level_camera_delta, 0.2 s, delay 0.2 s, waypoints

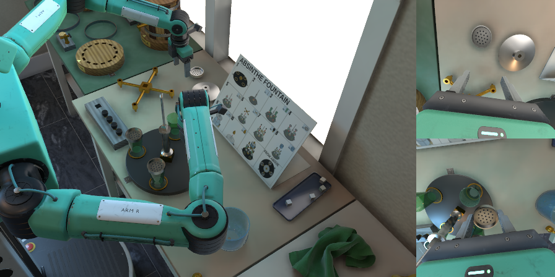R -30 1023 828, -1 100 0, 61 0 -79, 55. L -91 1079 1291, 2 100 1, 54 0 -84, 74. Base. Camera 1174, 1 76 65, 100 -1 0

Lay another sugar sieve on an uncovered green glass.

R506501531500492500497 L532509538499508501500 B500499500
